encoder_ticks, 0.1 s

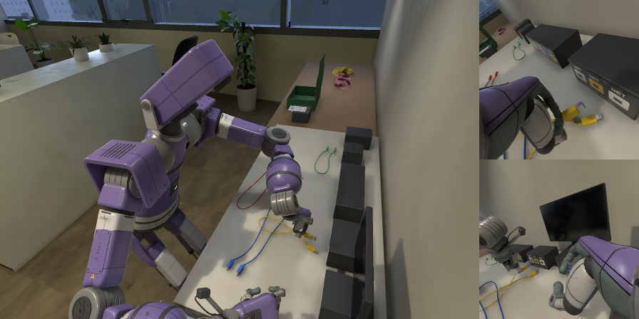R joints 28 51 4 100 111 -63 -7, 460 -242 140, -10 79 -60, 94 28 21, 9, tips 17 30 107, 18 64 108, 6 44 74, -10 40 67. L joints 98 15 -92 89 55 -109 151, 509 46 45, 7 -12 -99, -25 -96 10, 0, tips 17 -37 107, 19 -52 109, 6 -45 63, -10 -42 57. Torso joints 446. Base. Camera 571 -613 817, -32 76 -57, 93 36 -6
2364,2628,2093,3181,3307,1336,1963,9,17,30,107,18,64,108,6,44,74,-10,40,67,3165,2214,1005,3064,2670,807,3765,0,17,-37,107,19,-52,109,6,-45,63,-10,-42,57,446,0,0,2048

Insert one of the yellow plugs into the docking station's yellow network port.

2364,2628,2093,3182,3307,1336,1965,9,17,30,107,17,64,108,6,44,74,-10,40,67,3152,2320,1060,3137,2707,867,3749,0,21,-57,94,23,-33,94,6,-45,63,-10,-42,56,446,0,0,2048
